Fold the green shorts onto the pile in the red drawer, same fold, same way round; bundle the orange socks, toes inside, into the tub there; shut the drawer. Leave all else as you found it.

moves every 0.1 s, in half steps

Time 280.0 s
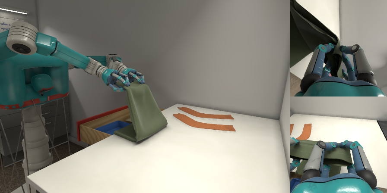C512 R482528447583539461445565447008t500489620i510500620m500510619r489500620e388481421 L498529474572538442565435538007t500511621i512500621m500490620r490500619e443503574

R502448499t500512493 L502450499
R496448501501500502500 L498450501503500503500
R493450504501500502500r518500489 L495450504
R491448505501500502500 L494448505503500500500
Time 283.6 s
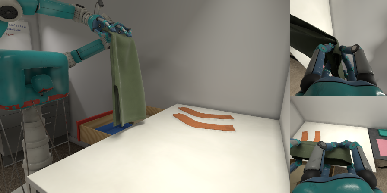C512 R464470459582544462442564449008t500489621i510500621m500510620r489500621e371451425 L480473485570543443568436536007t500511621i512500621m500490620r490500619e433470584

L497494503
hold
hold
hold
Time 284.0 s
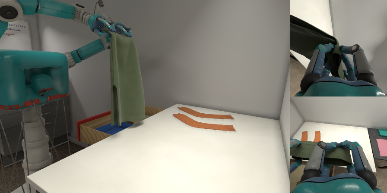C512 R464470459582544462442564449008t500489621i510500621m500510620r489500621e371451425 L480473485570543443568436536007t500511621i512500621m500490620r490500619e433470584

hold
hold
hold
hold
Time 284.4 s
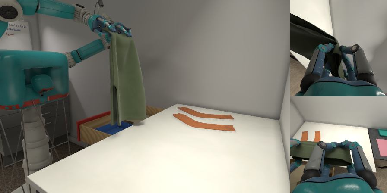C512 R464470459582544462442564449008t500489621i510500621m500510620r489500621e371451425 L480473485570543443568436536007t500511621i512500621m500490620r490500619e433470584

hold
hold
hold
hold
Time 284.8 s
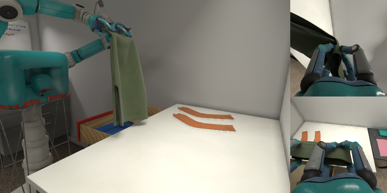C512 R464470459582544462442564449008t500489621i510500621m500510620r489500621e371451425 L480473485570543443568436536007t500511621i512500621m500490620r490500619e433470584

hold
hold
hold
hold
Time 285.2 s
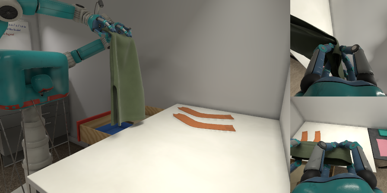C512 R464470459582544462442564449008t500489621i510500621m500510620r489500621e371451425 L480473485570543443568436536007t500511621i512500621m500490620r490500619e433470584

hold
hold
hold
hold
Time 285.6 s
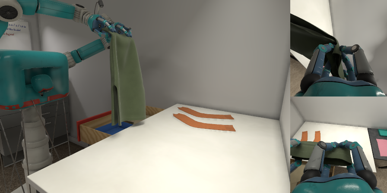C512 R464470459582544462442564449008t500489621i510500621m500510620r489500621e371451425 L480473485570543443568436536007t500511621i512500621m500490620r490500619e433470584

hold
hold
hold
hold
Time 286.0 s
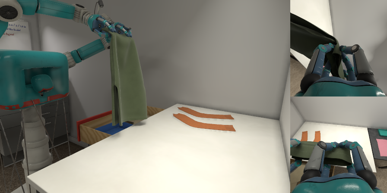C512 R464470459582544462442564449008t500489621i510500621m500510620r489500621e371451425 L480473485570543443568436536007t500511621i512500621m500490620r490500619e433470584

hold
hold
hold
hold
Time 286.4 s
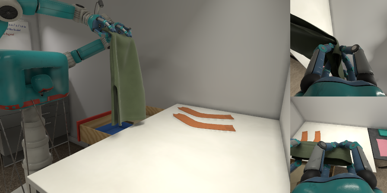C512 R464470459582544462442564449008t500489621i510500621m500510620r489500621e371451425 L480473485570543443568436536007t500511621i512500621m500490620r490500619e433470584

hold
hold
hold
hold
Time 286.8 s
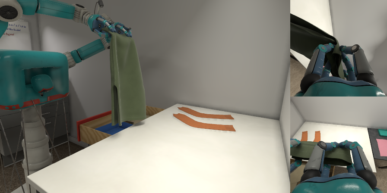C512 R464470459582544462442564449008t500489621i510500621m500510620r489500621e371451425 L480473485570543443568436536007t500511621i512500621m500490620r490500619e433470584

hold
hold
hold
B500500501
B500500507
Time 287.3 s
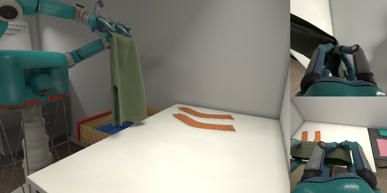C512 R464470459582544462442564449008t500489621i510500621m500510620r489500621e371451425 L480473485570543443568436536007t500511621i512500621m500490620r490500619e433470584

B500500518
R496496501 B500500532
R495496504 L495496507 B500501544
R498496504 B500503553
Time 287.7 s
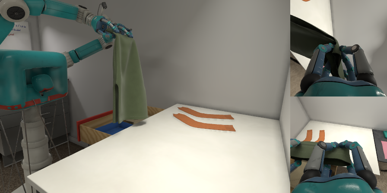C512 R467470469585544469447564444007t500489621i510500621m500510620r489500621e378451428 L481473497575543449565436541007t500511621i512500621m500490620r490500619e426470591

B500505560
R501498502 L501498502 B500506567
B500509571
B500511573
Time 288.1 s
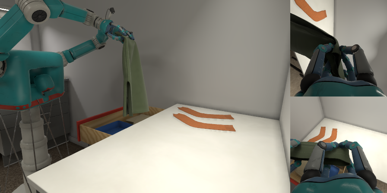C512 R472470495589544487459564435007t500489621i510500621m500510620r489500621e393451437 L481473525583543465556436553007t500511621i512500621m500490620r490500619e408470607

R498496501 B501514574
B502517574
L500496503 B503519568
B503522558
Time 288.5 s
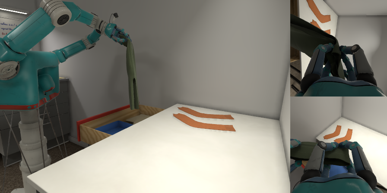C512 R472470527590544507475564427007t500489621i510500621m500510620r489500621e409451452 L473473558589543485542436565007t500510621i512500621m500490620r490500619e384470620

B502524548
B502527539
L500498497 B502528534
R497498500 B501530522
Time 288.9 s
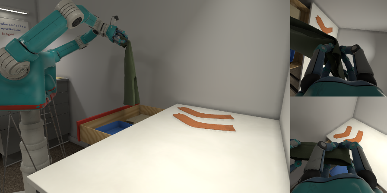C512 R469470545588544520485564424007t500490621i510500621m500510620r489500621e417451462 L466473576590543498532436570007t500510621i512500621m500490620r490500619e369470625

B500531508
B504532511
B514532523
B526533525
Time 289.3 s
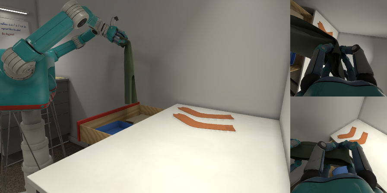C512 R468469555586543526491564424007t500490621i510500621m500510620r489500621e423451469 L463472585590543504527436572007t500510621i512500621m500490620r490500619e364470629

B536533532
R506500498500500500500 L503500497501500502500 B541532538
B540534536
B534535525
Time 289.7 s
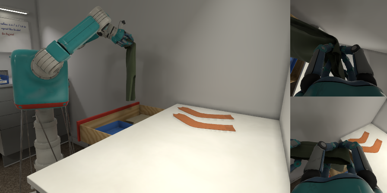C512 R476471583581544540504564423007t500490621i510500621m500510620r489500621e444451490 L466473613588544519515436575007t500510621i512500621m500490620r490500619e359470638

L499496498t500487492 B524537510
B511538491
R491490489 L492490491
hold
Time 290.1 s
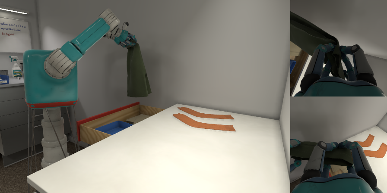C512 R480470590580544542505563423007t500490621i510500621m500510620r489500621e451451495 L470473619587544521514436576007t500510621i512500621m500490620r490500619e363470641

hold
hold
hold
hold
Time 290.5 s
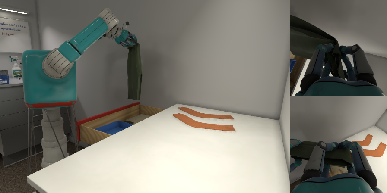C512 R481470589580544541505564423007t500490621i510500621m500510620r489500621e451451495 L471473618588544521514436576007t500510621i512500621m500490620r490500619e364470641

L497496497 B500500500
hold
hold
R494496500 L492496499
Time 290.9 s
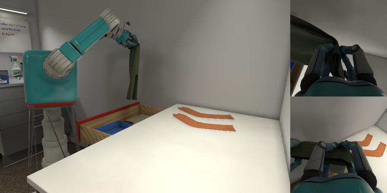C512 R482471589580544541505563423007t500490621i510500621m500510620r489500621e451451495 L472473618587544520514436576007t500510621i512500621m500490620r490500619e365470642

L490492498
L499496498
R503498497 L505498496
R503498497
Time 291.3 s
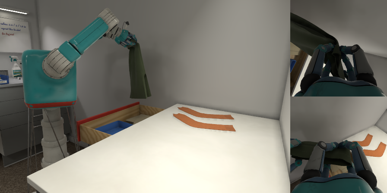C512 R481471589580544541505564423007t500490621i510500621m500510620r489500621e451451495 L471473618587544521514436576007t500510621i512500621m500490620r490500619e364470641

hold
L496496498
hold
hold
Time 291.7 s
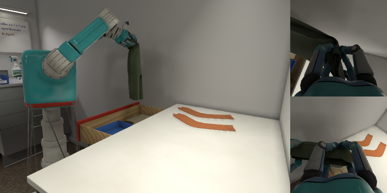C512 R481470588580544541505564423007t500490621i510500621m500510620r489500621e451451495 L471473618588544521514436576007t500510621i512500621m500490620r490500619e364470641

hold
hold
hold
hold
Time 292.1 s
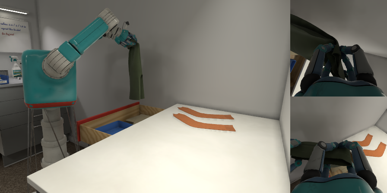C512 R481470588580544541505564423007t500490621i510500621m500510620r489500621e451451495 L471473618588544521514436576007t500510621i512500621m500490620r490500619e364470641

hold
hold
hold
hold
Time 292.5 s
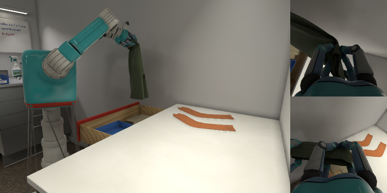C512 R481470588580544541505564423007t500490621i510500621m500510620r489500621e451451495 L471473618588544521514436576007t500510621i512500621m500490620r490500619e364470641

hold
hold
hold
hold
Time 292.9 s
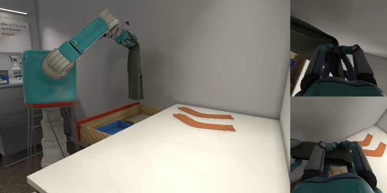C512 R481470588580544541505564423007t500490621i510500621m500510620r489500621e451451495 L471473618588544521514436576007t500510621i512500621m500490620r490500619e364470641

hold
hold
hold
hold
